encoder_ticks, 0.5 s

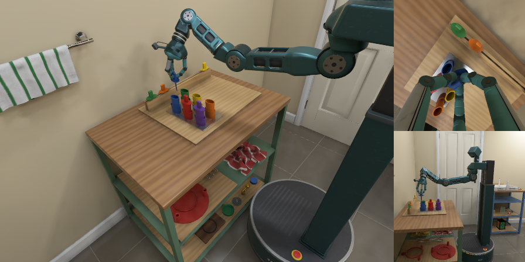R joints -11 74 52 46 -106 108, 672 201 199, 19 10 -98, 17 -98 -6, 10, tips 0 -15 152, 10 6 151, -12 7 151. Torso joints 500. Base. Camera -109 806 679, 56 -52 -65, -71 -70 -6
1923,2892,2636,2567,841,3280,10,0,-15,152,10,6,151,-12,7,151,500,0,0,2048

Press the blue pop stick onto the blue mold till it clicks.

1898,2929,2533,2607,792,3156,0,0,-8,149,2,2,147,-3,2,146,500,0,0,2048
